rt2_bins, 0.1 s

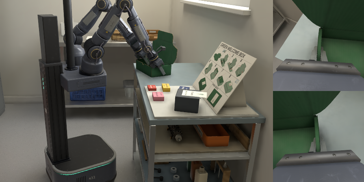R 493 -341 22, 56 -5 -83, -8 -100 0, 9. L 513 -112 35, 57 -4 -82, -8 -100 0, 9. Base. Camera -595 -1858 554, 48 81 -34, 87 -50 2

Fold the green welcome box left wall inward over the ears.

0 128 128 128 128 128 128 238 128 129 125 128 128 128 241 128 128 128
